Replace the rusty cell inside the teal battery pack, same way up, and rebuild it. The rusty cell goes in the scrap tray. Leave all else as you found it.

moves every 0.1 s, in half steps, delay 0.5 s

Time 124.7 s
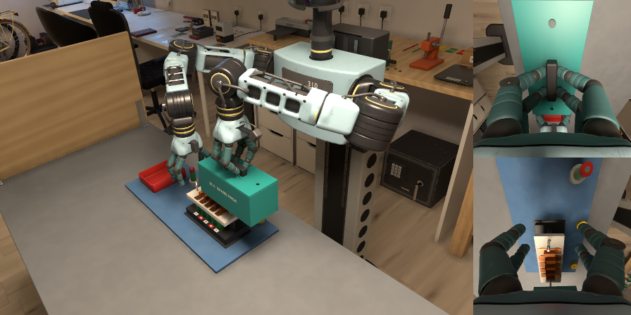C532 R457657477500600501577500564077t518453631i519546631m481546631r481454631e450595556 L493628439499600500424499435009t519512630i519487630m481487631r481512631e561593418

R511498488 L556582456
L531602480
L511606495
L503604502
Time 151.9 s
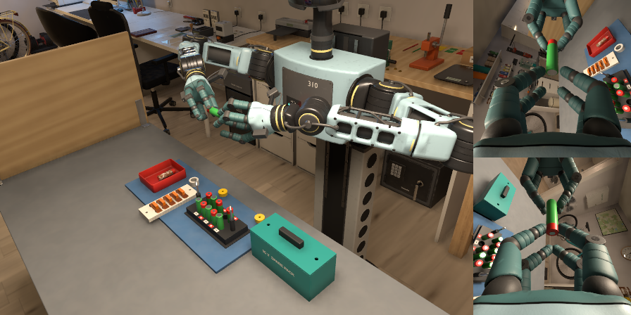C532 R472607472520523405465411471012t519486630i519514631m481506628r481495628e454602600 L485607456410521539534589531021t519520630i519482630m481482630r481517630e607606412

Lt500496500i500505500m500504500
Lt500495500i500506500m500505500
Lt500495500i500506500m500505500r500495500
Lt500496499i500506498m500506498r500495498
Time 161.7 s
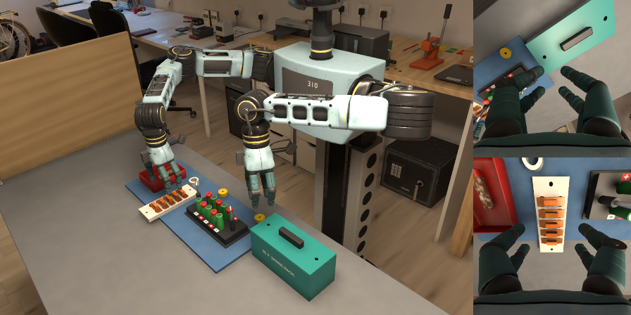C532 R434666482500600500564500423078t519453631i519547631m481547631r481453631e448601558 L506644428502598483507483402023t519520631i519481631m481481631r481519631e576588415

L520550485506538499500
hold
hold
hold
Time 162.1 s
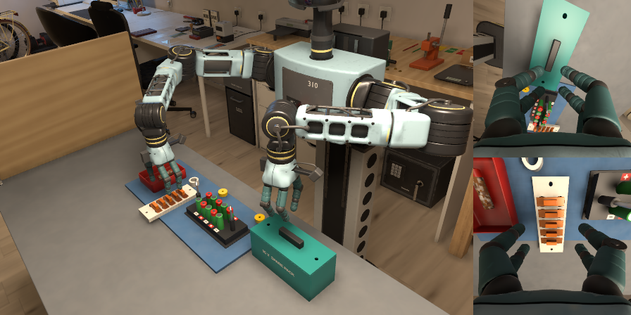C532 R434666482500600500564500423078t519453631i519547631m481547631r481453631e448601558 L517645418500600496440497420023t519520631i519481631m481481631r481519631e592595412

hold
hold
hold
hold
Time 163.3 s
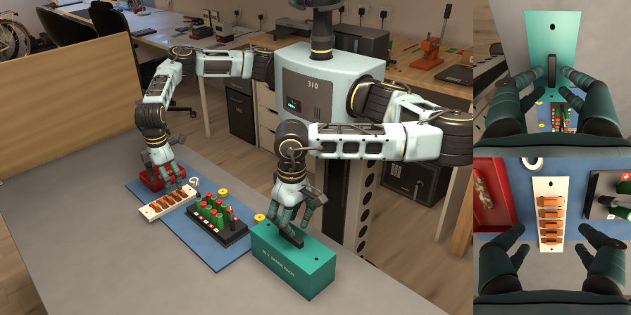C532 R434666482500600500564500423078t519453631i519547631m481547631r481453631e448601558 L521653415500600500423500436023t519520631i519481631m481481631r481519631e597600411

R501576506e497530491 L497554508
R499578504e498528492 L499550504
R502568504 L502534504
R502552504 L502516504499502502500
R502532504
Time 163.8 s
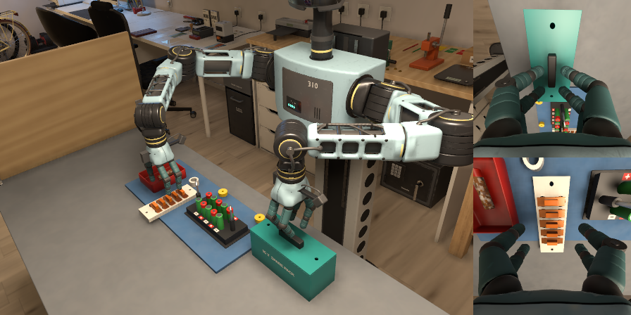C532 R434666483500600500564500423078t519453631i519547631m481547631r481453631e448601558 L520654415500600500423500436024t519520631i519480631m481480631r481519631e597600411

hold
hold
hold
hold
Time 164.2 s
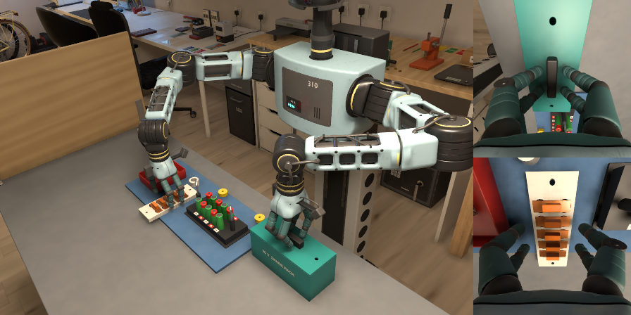C532 R434679483500600500564500423078t519453631i519547631m481547631r481453631e448606556 L520662415500600500423501436027t519522631i519479631m481479631r481522631e596602410

Rt500506500i500494500m500495500r500504500 Lt500495500i500505500m500504500r500495500
hold
Lt500495500i500505500
Rt500505500i500495500m500495500r500504500 Lt500495500i500506500m500504500r500495500
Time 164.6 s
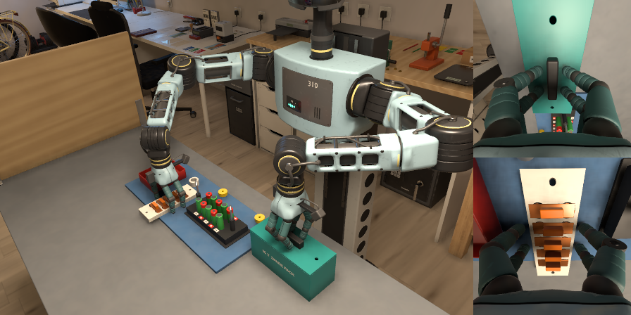C532 R434684483500600500564500423078t519453631i519547631m481547631r481453631e448608556 L520663416500600500423500437027t519522631i519479631m481479631r481522631e597602410

Rt500505500i500495500m500495500r500504500 Lt500495500i500505500m500504500r500495500
Rt500505500i500499500r500504500 Lt500495500i500505500m500504500r500495500
Rt499500500m500501500r500504500 Lt500500499i500501500m500504501r500501500
Rm500501500r500504500 Lt500493497i500511495m500509497r500490496
Rr500504500 L502500501t500479489i500531482m500528484r500471483
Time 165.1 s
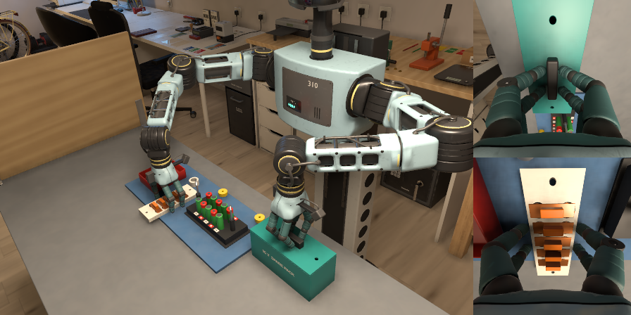C532 R434684483500600500564500423067t519458631i519542631m481542631r481457631e448608556 L520663416500600500423500437017t519517631i519483631m481482631r481517631e597602410

Rr500505500 Lt500468481i500544466m500541468r500456467
Rt500515498i500478497m500478497r500521496 Lt500466477i500547460m500544462r500454461
Rt501530493i500456487m500456487r500542486
Rt501539486i500442473m500443473r500556472 Li500546460
hold
R502488501 Lt500468479
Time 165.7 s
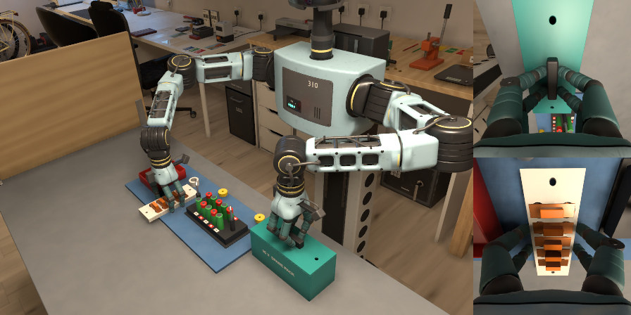C532 R434684483500600500564500423065t518461631i519541631m481542631r481461631e448608556 L520663416500600500423500437010t519513631i519487631m481487631r481514631e597602410

R502472501
R502442501
R501414503
R504390501500498500500e506454506
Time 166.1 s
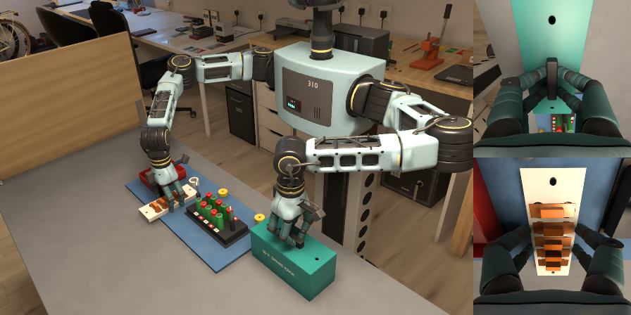C532 R434684483500600500564500423059t519464630i519539631m481539631r481464631e448608556 L520663415500600500423500437009t519512630i519487631m481488630r481512630e597603410

R509378497500494500500e508448498
R523390484500486500500
R540416469500472500500
R545448465500470500500
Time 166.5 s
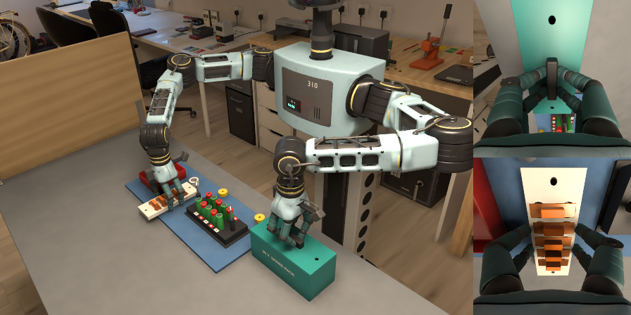C532 R434680483500600500564500423058t519464630i519539631m481539631r481464631e448606557 L520663415500600500423500437009t519512630i519487631m481488630r481512630e597603410

R533476476501478498500
hold
hold
hold
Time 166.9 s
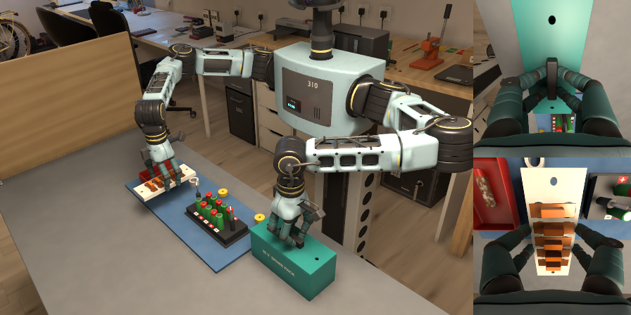C532 R435661482500600500566500425058t519464630i519539631m481539631r481464631e449598558 L520663416500600500423500437009t519512630i519487631m481488630r481512630e597603410

hold
hold
hold
R521496490499472502500
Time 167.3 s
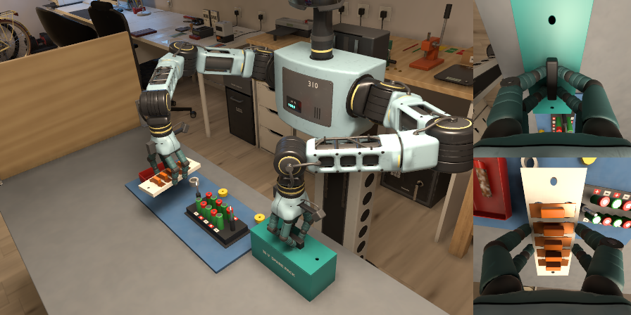C532 R441655477500600500576500435058t519464630i519539631m481539631r481464631e450596554 L520663415500600500423500437009t519512630i519487631m481488630r481512630e597603410

R543496476499442502500
R566496463499414502500e511500462
R575498457500404500500e515500452
R579498454498398499500e518502449
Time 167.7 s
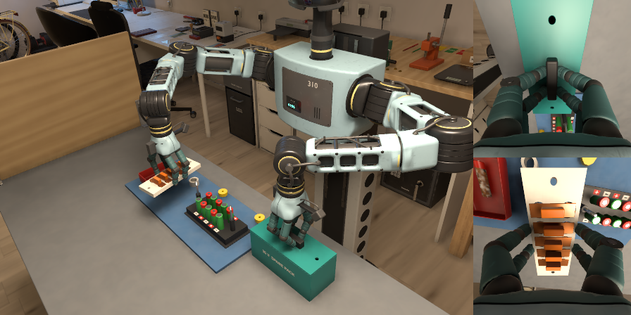C532 R441655477500600500576500435058t519464630i519539631m481539631r481464631e450596554 L520663415500600500423500437009t519512630i519487631m481488630r481512630e597603410

R579498454498396499500e519506447
R579496454498396499500e521506447
R576496455497398501500e524506444
R572496457497404501500e524508451
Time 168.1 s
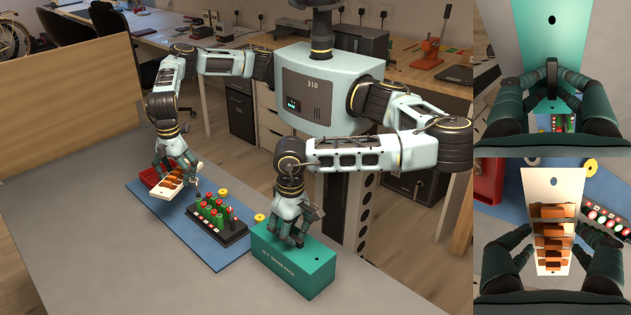C532 R448655473500600500593500463058t519464630i519539631m481539631r481464631e451597551 L520663416500600500423500437009t519512630i519487631m481488630r481512630e597603410

R563498463497416501500e523508455 Li500546459m500544461
R542498478498444499500
R521498490
hold
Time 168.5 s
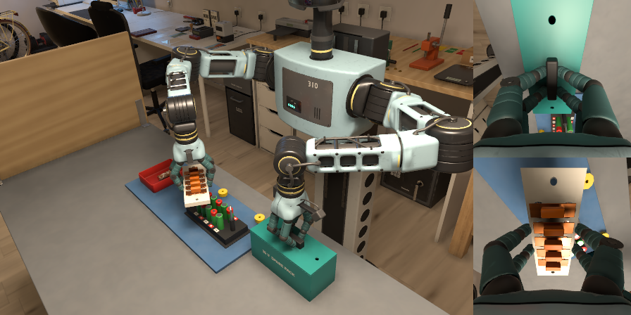C532 R461655464500600500597500524058t519464630i519539631m481539631r481464631e454597542 L520663415500600500423500437009t519512630i519487631m481488630r481512630e597603410

hold
Rt499537487i501443472m501444473r501554472
Ri501443472m501444473r501554472
R501500503499500502500i501444472m501444473r501554472
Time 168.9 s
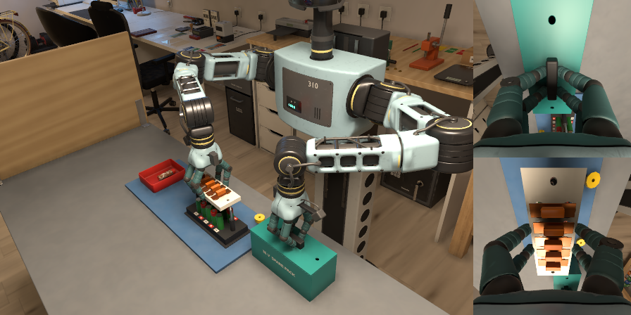C532 R471655458501600500577500564058t519464630i519539631m481539631r481464631e458598535 L520663415500600500423500437009t519512630i519487631m481488630r481512630e597603410

R499504504i501444472m501444473r501554472
R499510504i501444472m501444473r501554472
R501514506i501444472m501444473r501554472
R501512506i501444472m501444473r501554472
Ri501444472m501444473r501554472
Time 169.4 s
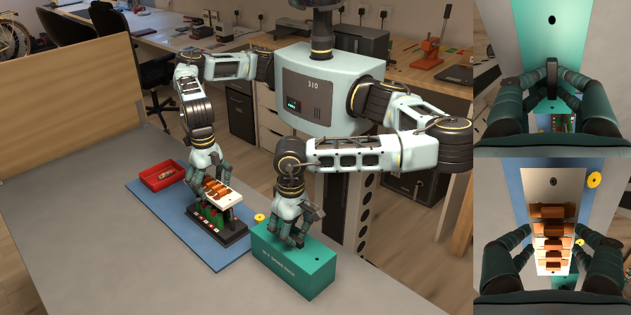C532 R471655458501600499576500565058t518464630i519539631m481539631r481464631e458598534 L520663415500600500423500437009t519512630i519487631m481488630r481512630e597603410

Ri501444472m501444473r501554472 Lt499469480
Ri501444472m501444473r501554472
Ri501444472m501444473r501554472
Ri501444472m501444473r501554472
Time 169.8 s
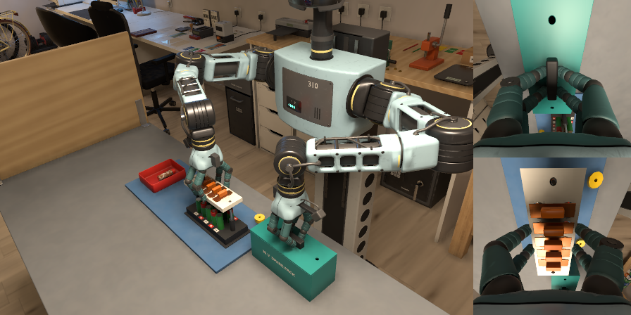C532 R471657458500600499576500565058t518464630i519539631m481539631r481464631e458599534 L520663415500600500423500437009t519512630i519487631m481488630r481512630e597603410

Ri501444472m501444473r501554472
Ri501444472m501444473r501554472
Ri501444472m501444473r501554472
Ri501444472m501444473r501554472
Ri501444472m501444473r501554472
Ri501444472m501444473r501554472
Ri501444472m501444473r501554472
Ri501444472m501444473r501554472
Ri501444472m501444473r501554472
R501500503i501444472m501444473r501554472 L501492503
R501514503i501444472m501444473r501554472 L501468503
R499532504i501444472m501444473r501554472 L501438503m500544460
R501542506i501444472m501444473r501554472 L499408504
R501544506i501444472m501444473r501554472 L499390504e491464506
R502536504i501444472m501444473r501554472 L499382504e490458508
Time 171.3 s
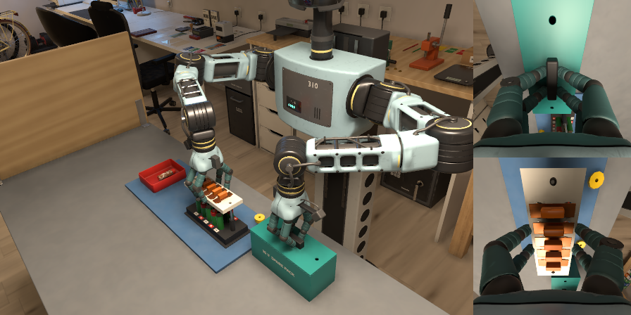C532 R471658458500600499576500565058t518464630i519539631m481539631r481464631e457599535 L520663415500600500423500437009t518512630i519487631m481488630r481512630e597603410

R501528503i501444472m501444473r501554472 L501382503
R501516503i501444472m501444473r501554472 L502392504
Ri501444472m501444473r501554472 L502408504
Ri501444472m501444473r501554472 L499440504
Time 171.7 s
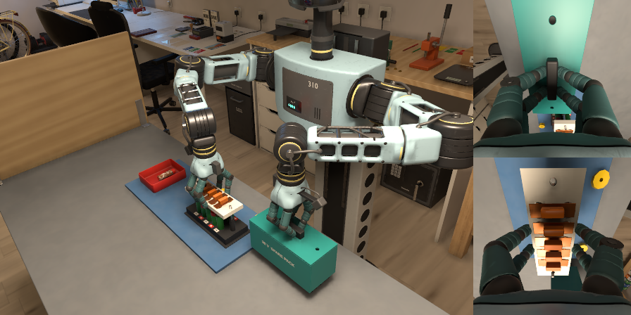C532 R471663458500600499576500565058t518464630i519539631m481539631r481464631e457601534 L520653415499600500423500437009t518512630i519487631m481488630r481512630e597601411

Ri501444472m501444473r501554472 L499470504
Ri501444472m501444473r501554472
Ri501444472m501444473r501554472 L501496503
Ri501444472m501444473r501554472
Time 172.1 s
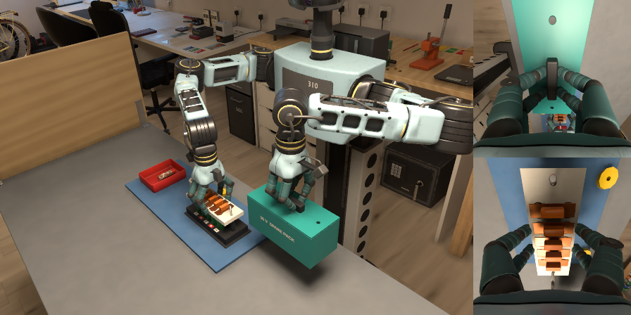C532 R471668458501600499576500565058t518464630i519539631m481539631r481464631e457604534 L520634415499600500423500437009t518512630i519487631m481488630r481512630e596594412

Ri501444472m501444473r501554472
Ri501444472m501444473r501554472
Ri501444472m501444473r501554472
Ri501444472m501444473r501554472
Ri501444472m501444473r501554472 Lt501469481m500544459
Ri501444472m501444473r501554472
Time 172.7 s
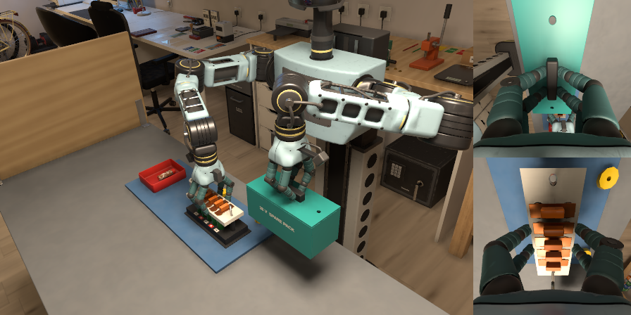C532 R471668458500600499576500565058t518464630i519539631m481539631r481464631e457604534 L520628415500600500423500437009t519512630i519487631m481488630r481512630e595592413

Ri501444472m501444473r501554472
R502500504t500520496i501468492m501468492r501531491
Rt500499500i500499500m500499500r500499500 L501496503498498499500
R501482503t500498500i500502500m500502500r500498500
R501450503t500496500i500504500m500504500r500496500e504474501
R496428524500516500500t500491500i500509500m500509500r500491500 L486498517500500500500
R487428561500546500500t500491501r500491500 L461498539
R479450602501578498500i500504500m500504500r500493500 L432496565e429474508
R470472630501602498500r500497500 L407496584e405468515
R467490645501614498500t501500500i500499500 L395496595e392468524
R470498648503618499500 L392498599e384474533
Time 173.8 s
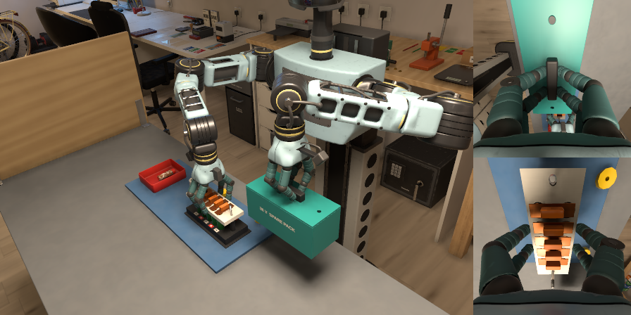C532 R471666458501600499576500565064t518461630i519542631m481542631r481461631e457603534 L520628415500600500423500436009t519512630i519487631m481488630r481513630e594592413

R472500648504620498500 L393498597502500501500e383478541
R472500648504620498500 L396498596e383482551
R474504639502614497500 L393496597e384486561
R477508627501600498500 L393496597e382494570
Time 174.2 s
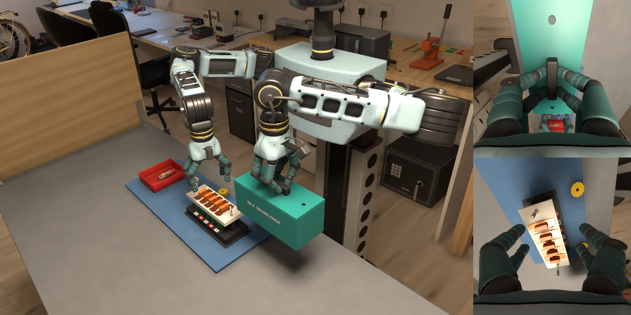C532 R468656471500600498594501533079t518452631i519548631m481548631r481453631e452596547 L511628423500600500423500436009t519512630i519487631m481488630r481513630e585588414

R484510595501576498500 L401508590500498500500e396502572
R492508555503544499500 L419530573e413514562
L445554550e441524540
L472572524e467532514
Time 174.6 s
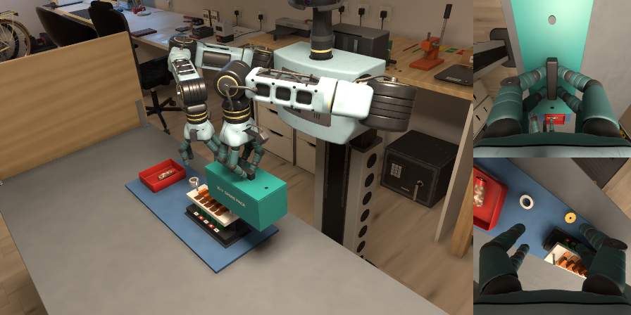C532 R463655495499600499594500465078t519453631i519548631m481548631r481453631e448595572 L492628440501600500423501436009t519512630i519487631m481488630r481513630e565584420

L491580506501500503500e487534494
L502584501e495534487
L504580501e497534486
L504572501t499470482m500544458e498532489
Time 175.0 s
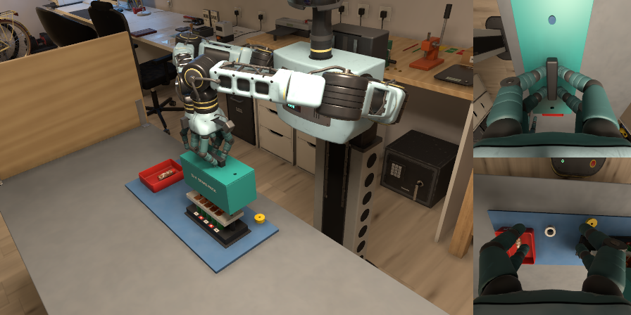C532 R459657513500600498567499425078t519453631i519548631m481548631r481453631e451598590 L475630455502600500423502436009t519512630i519487631m481488630r481513630e547584432

L503554499e497524493
L504530501
hold
L506500499
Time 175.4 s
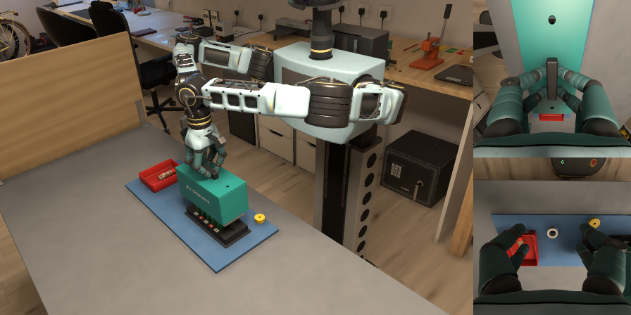C532 R459657513500600500565500424078t519453631i519548631m481548631r481453631e451598590 L471643458502600501423502436009t519512630i519487631m481488630r481513630e543589433

hold
L503498499
hold
hold
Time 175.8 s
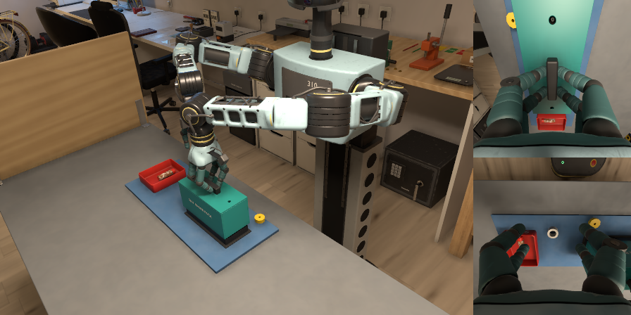C532 R459657514500600500565500424078t519453631i519548631m481548631r481453631e451598590 L471654458501600501423501436009t519512630i519488631m481488630r481513630e542593431

R504498498
L504498498
hold
hold
hold
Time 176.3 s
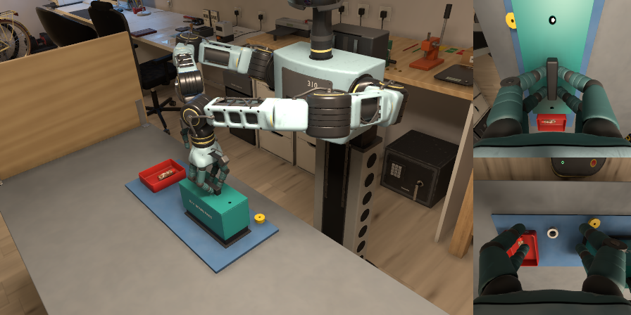C532 R459657514500600500565500424078t519453631i519548631m481548631r481453631e451598590 L471654458501600501423501436009t519512630i519488631m481488630r481513630e543593431

hold
L504498501
L504502501
L504508501502500501500
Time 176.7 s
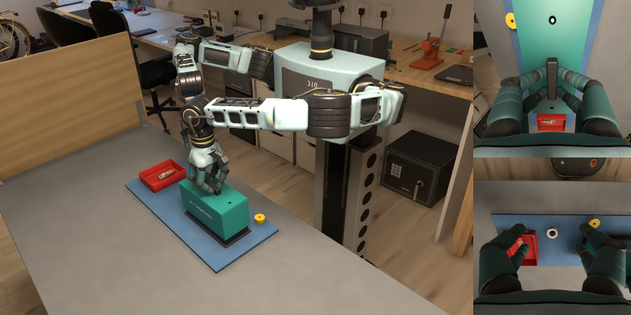C532 R459657513500600500565500424078t519453631i519548631m481548631r481453631e451598589 L471654458501600501423501436009t519512630i519488631m481488630r481513630e543594431

L504512501
hold
hold
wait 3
Rt500506500i500493500m500494500r500506500 L503506499
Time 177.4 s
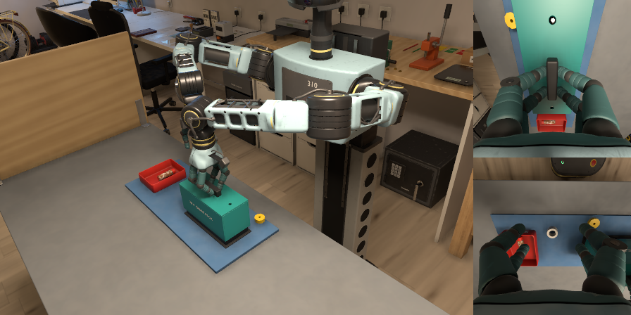C532 R459657513500600500565500424078t519453631i519548631m481548631r481453631e451598589 L471655458501600501423501436009t519512630i519488631m481488630r481513630e543594431

Rt500512500i500487500m500488500r500512500 L503512499
Rt500512500m500488500r500512500 L503518499
Rt500512500i500488500m500488500r500512500 L504516501
Rt500512500i500488500m500488500r500512500 L504512501
Rt500512500i500488500m500488500r500512500
Rt500511500i500488500m500488500r500512500 L503500499
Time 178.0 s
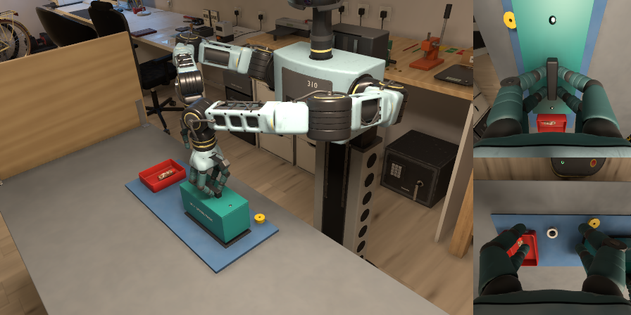C532 R459657513500600500565500424073t519456631i519545631m481545631r481455631e451598589 L471657458501600501423501436009t518512630i519488631m481488630r481513630e543595431

Rt500505500i500495500m500495500r500506500
Rt500503500i500495500m500494500r500506500
Rt500503499i500495499m500495499r500505499
Rt500502500i500496500m500496500r500503500 L503500499t500484493i500528484m500528483r500473485
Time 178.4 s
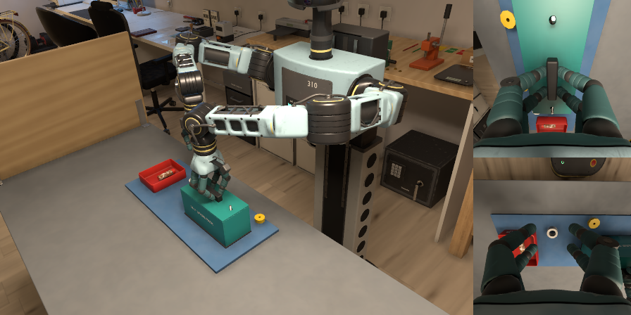C532 R459657513500600500565500424043t519471631i519530631m481531631r481469631e451598589 L472660458501600501423501436009t518512630i519488631m481488630r481512630e543596430

Rt500507498i500490497m500489497r500511497 Lt500501500i500501500m500501500r500501500
Rt500499500i500500501m500499500r500501500 L503486499t500502500i500498500m500498500r500502500
Rt500499500 L503464499t500504500i500496500m500496500r500504500
Ri500503501r500496501 L516450498500480500500t500510500i500489500m500490500r500510500e513472499
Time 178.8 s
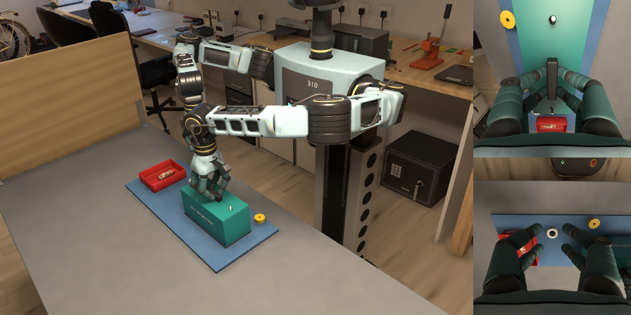C532 R459657513500600500565500424027t519479631i519522631m481522631r481478631e451598589 L472660458501600501423501436009t518512630i519488631m481488630r481512630e543596430

L542454499498446499500t500512500i500487499m500487500r500511500e532464485
R515500486t500500501 L567472497498410499500t500508500i500491499m500491500r500509500e550462473
R532502456 L584488494498386499500i500496500r500504500e562466465
R550506425 L592496492500374500500m500499500e570468465
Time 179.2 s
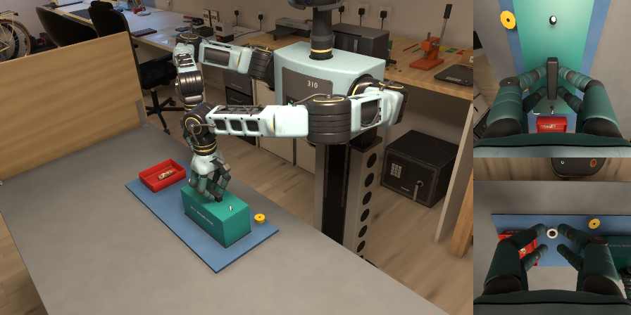C532 R459657513500600500565500424018t519482630i519516630m481516630r481484630e451598589 L472659458501600501423501436014t519515631i519485631m481485631r481515631e543596430

R566508402 L594500493500370500500e573470467
R571522396 L594502493501368498500e571472473
R569542402 L594508496501368498500e569476477
R555564426 L582534497501386498500e555490479
